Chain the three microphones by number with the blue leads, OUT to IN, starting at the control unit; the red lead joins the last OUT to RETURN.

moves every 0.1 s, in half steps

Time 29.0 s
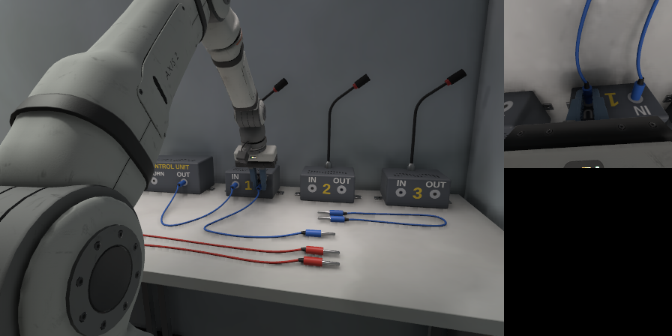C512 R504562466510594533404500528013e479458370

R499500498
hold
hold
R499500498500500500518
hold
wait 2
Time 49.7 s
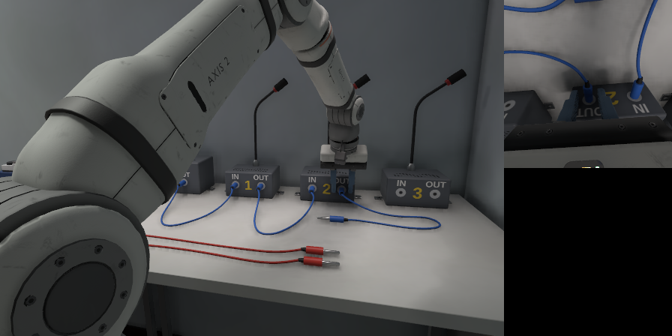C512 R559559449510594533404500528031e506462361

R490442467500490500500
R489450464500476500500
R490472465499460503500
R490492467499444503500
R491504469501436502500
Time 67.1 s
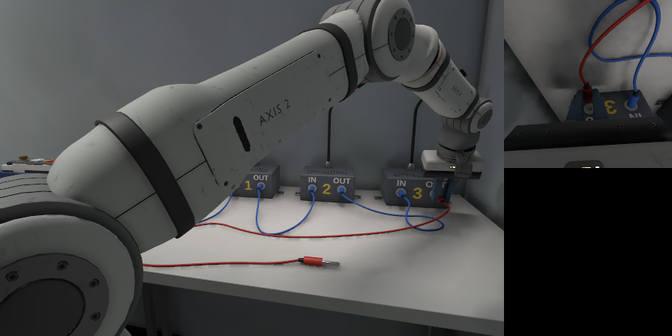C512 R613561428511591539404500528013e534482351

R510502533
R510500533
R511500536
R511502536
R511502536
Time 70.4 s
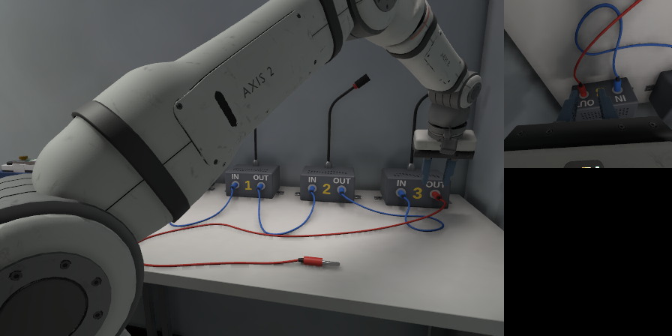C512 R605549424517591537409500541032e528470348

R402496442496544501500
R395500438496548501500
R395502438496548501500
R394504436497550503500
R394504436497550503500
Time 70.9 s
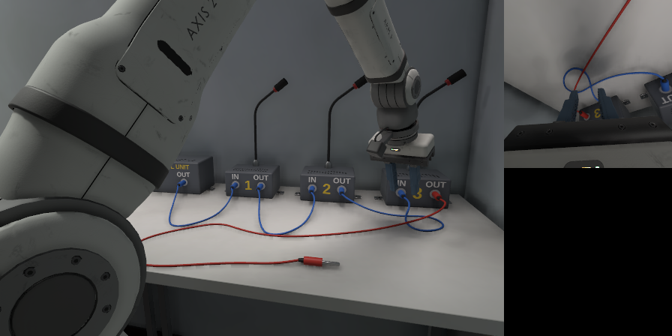C512 R579549408529592526434500575032e507446340

R392504437497550503500
R394502436497550503500
R394502436497550503500
R394502436497550503500
R393502439497550503500
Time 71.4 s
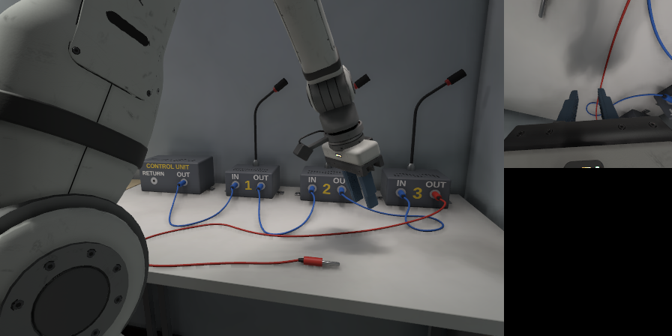C512 R552550392535593511472500596032e489435331

R395502438499550503500
R397508437499550503500
R400514440499548503500
R412520449499542503500
R425520457499534503500
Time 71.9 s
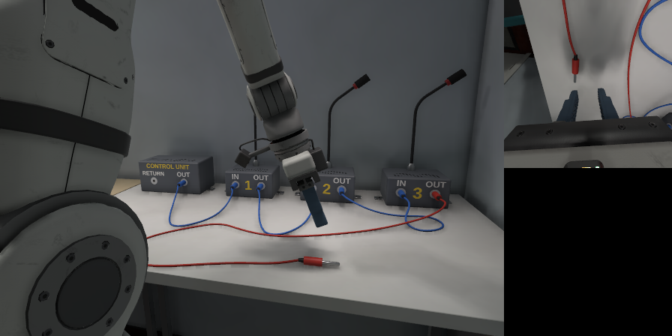C512 R527553378535593496511500599032e477430324

R449518470499524503500
R468512482499516503500
R487508492
hold
R497500499
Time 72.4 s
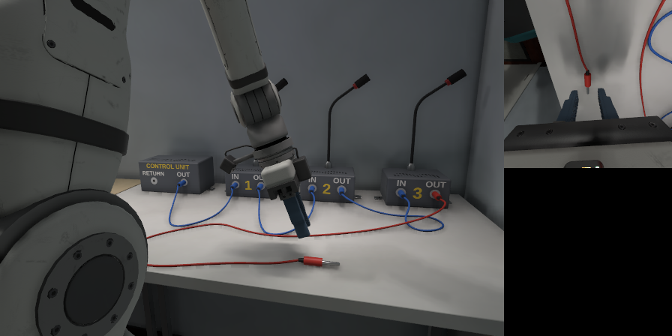C512 R521555374534594492521500598032e474429324

hold
R500500500
R506510500500502500500
R510522498500506500500
R516538496500510500500
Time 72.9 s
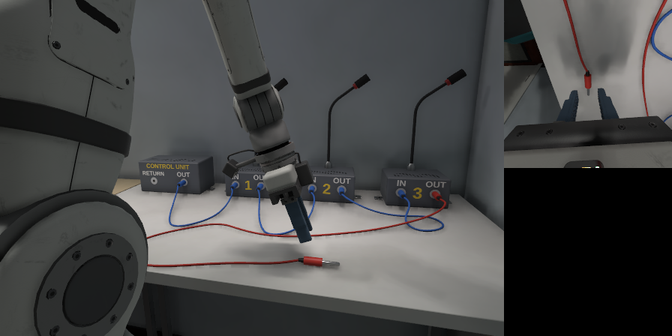C512 R522558374533594491523501597032e476430326

R518550496500510500500
R518554496500508500500
R514548497
R508536497
R504524499
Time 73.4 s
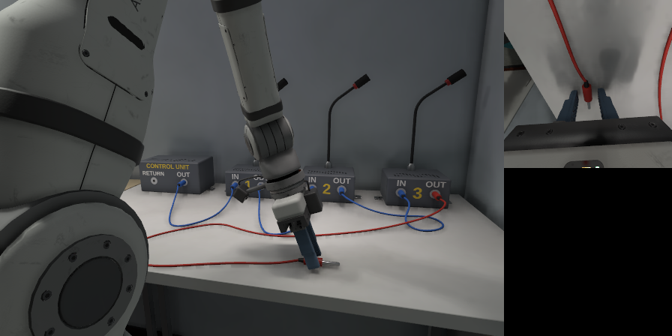C512 R525570373533594490528501596032e482435336

hold
R500504500
hold
hold
R500504500500500500468
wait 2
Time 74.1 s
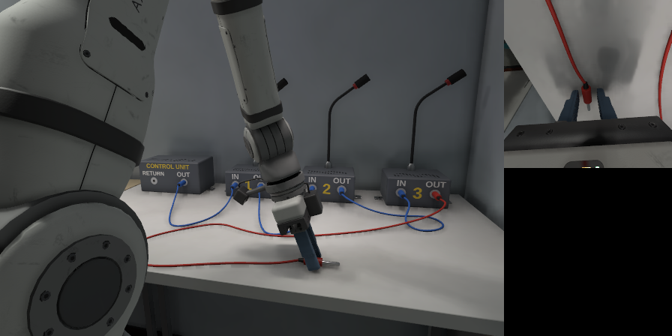C512 R525570374533594491528499596025e483435337

hold
hold
hold
R498496494
R498484494
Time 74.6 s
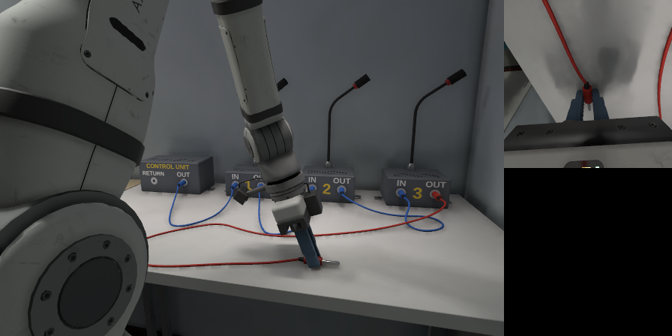C512 R525570374533594491528500596013e483435336

R499460498
R497434503500498500500
R486424514500494500500
R468432529500488500500
R447456547498478501500
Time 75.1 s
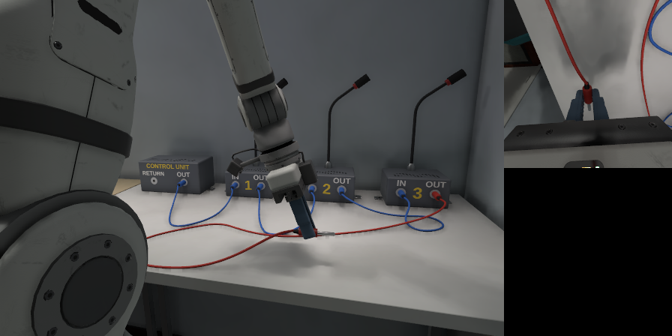C512 R522555376533594492524500597013e476430326

R425480563498470501500
R413496576500464500500
R408502580501464502500
R406504581501462502500
R406504581501462502500
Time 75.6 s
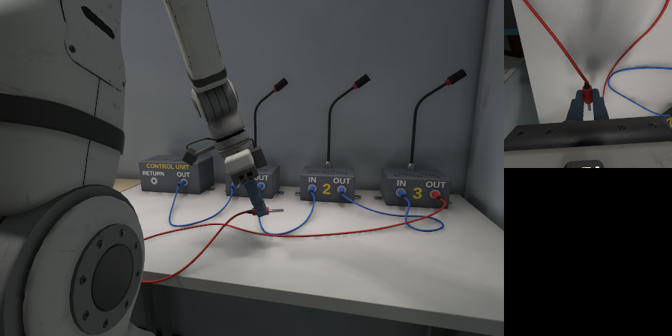C512 R500553394535594501494501600013e468431330

R404504581503462501500
R404502581503462501500
R404502581501462502500
R406504581501462502500
R404504581501462502500
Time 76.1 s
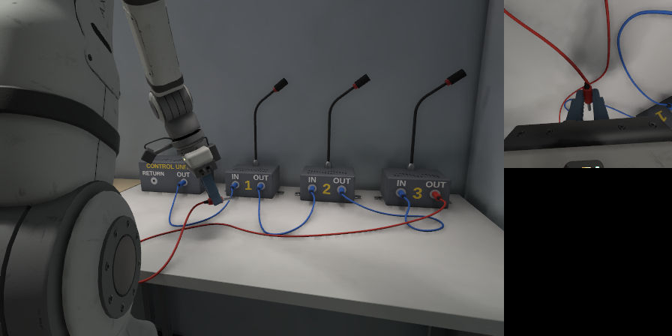C512 R476553415532594513462501592013e460434340

R404504581501462502500
R404504581500462500500
R404504581500462500500
R403502579501462502500
R403502579501462502500
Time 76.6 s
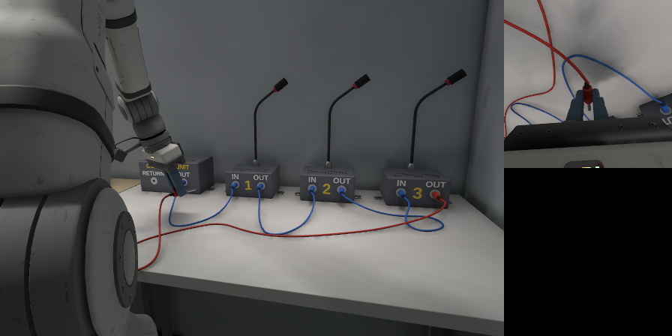C512 R451554435526594522433501575013e450441351

R405502579501462502500
R403502579501462502500
R403502579503462501500
R403502579503462501500
R408506582500464500500
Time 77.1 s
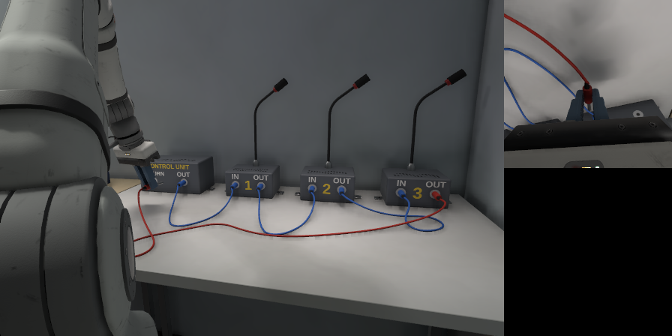C512 R426555456517594530412500548013e440452362

R415510584500466500500
R435518585501472502500
R462526584503482501500
R489528570503490501500
R503524550
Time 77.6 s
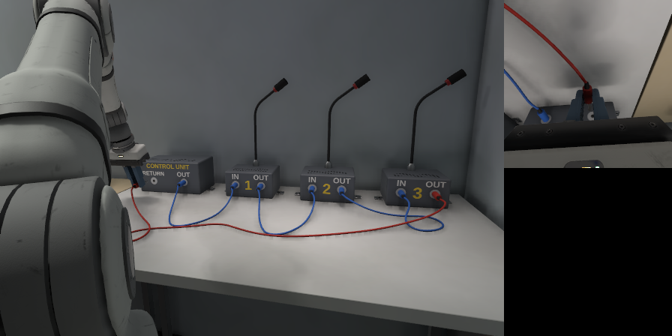C512 R412560476510594532404500529013e434469376

R505512526
R503504509500500500500
hold
hold
hold
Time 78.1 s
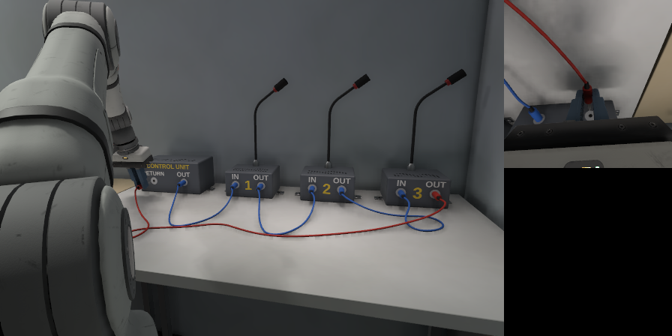C512 R412561480510594533404500528013e434473378

R504500511
R506500521502500499500
R508502529
R509500531
R512500532
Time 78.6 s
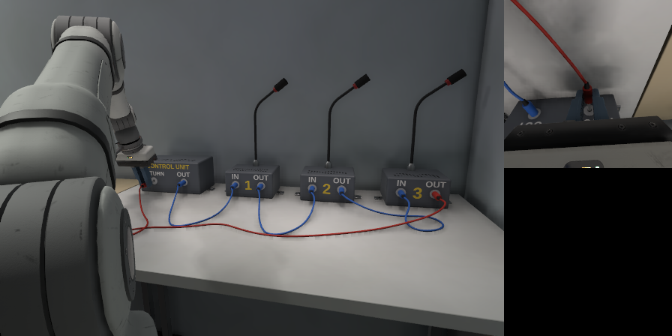C512 R414562486510594533404500528013e435477381

R510500533
R509500531
R510500533
R510500535
R511500536
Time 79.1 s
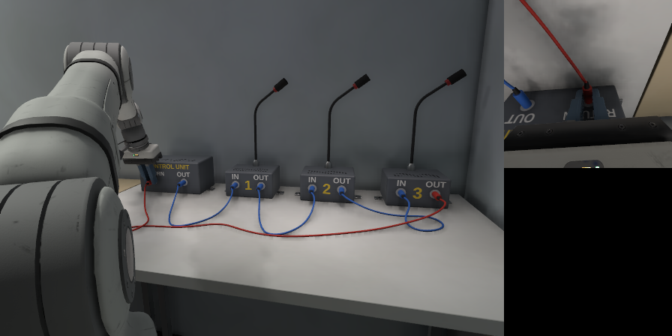C512 R416562492510594531404501528013e435486386

R509502524
R508502523
hold
hold
R506502517
R503500509
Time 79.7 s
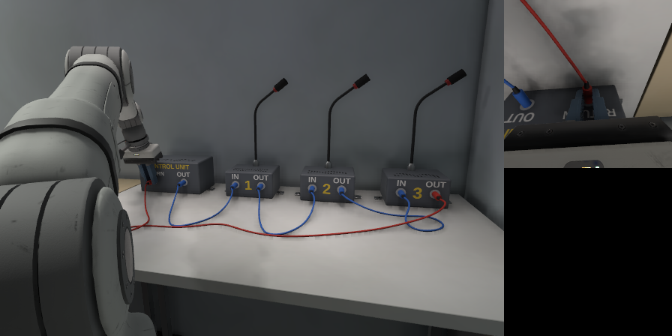C512 R416562492510594531404501528013e436488386

R501500504
R499500498
hold
hold
hold
R499498498502500499518
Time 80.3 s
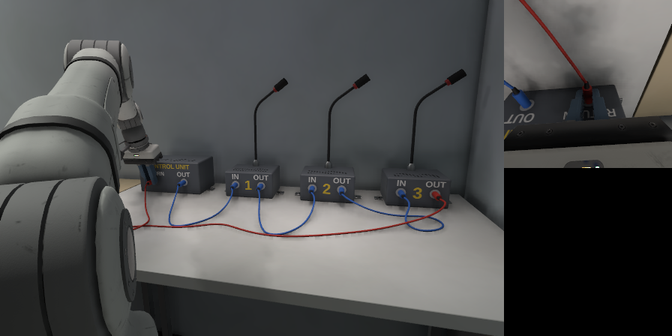C512 R416562492510594533404500528013e436485385

hold
hold
hold
hold
hold
hold
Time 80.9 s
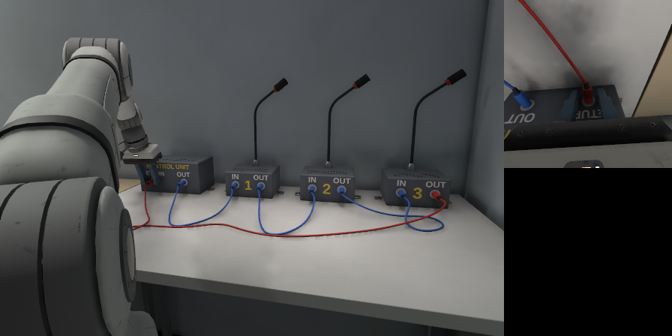C512 R416561491510594534404500528031e435484385

hold
R498488494
R497474486
R492450473
R487434458
R481424441
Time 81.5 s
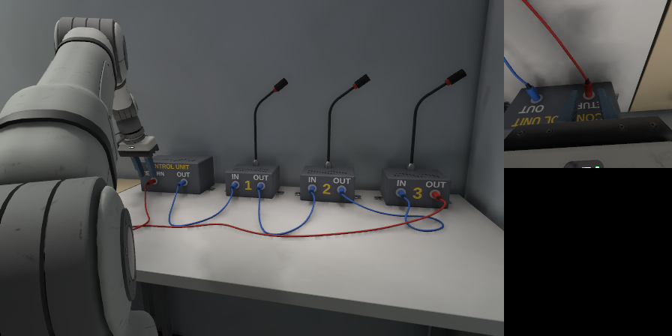C512 R414553487510594534404500528031e435475380

R479424429
R477428419
R475432413
R476438415
R479446425
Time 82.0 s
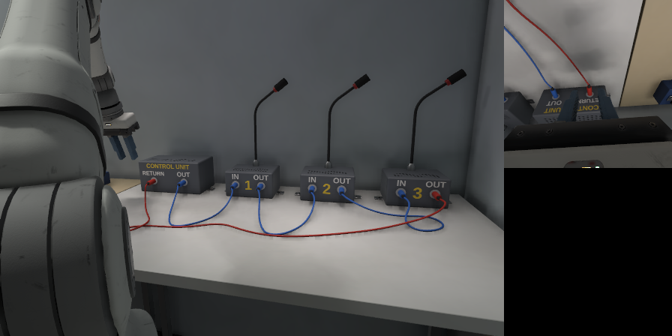C512 R408535466510593534404500528031e435454363

R484460444
R490474465
R495488485
hold
hold
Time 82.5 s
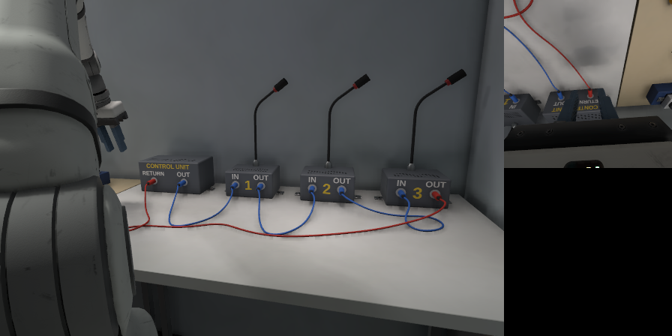C512 R406529458510594534404500528031e436448356

R500500500
hold
hold
hold
hold
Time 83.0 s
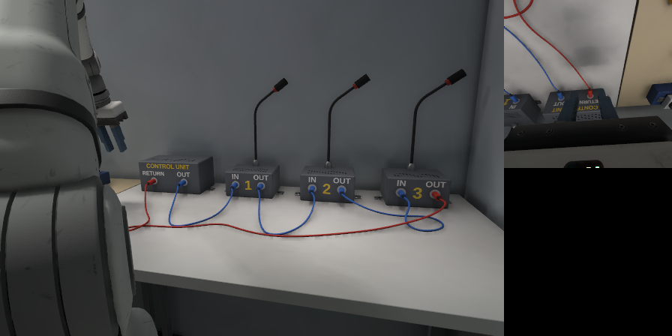C512 R406529458510594534404500528031e436448356

hold
hold
hold
hold
hold
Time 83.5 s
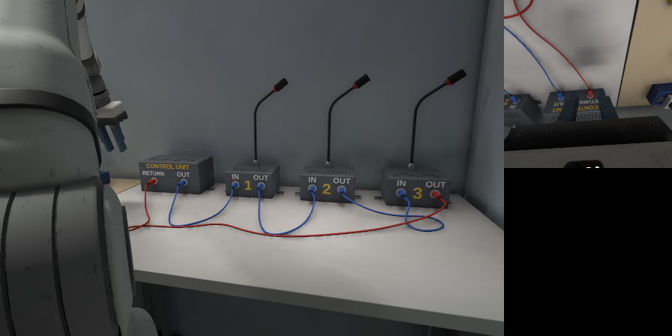C512 R406529458510594534404500528031e436448356

done
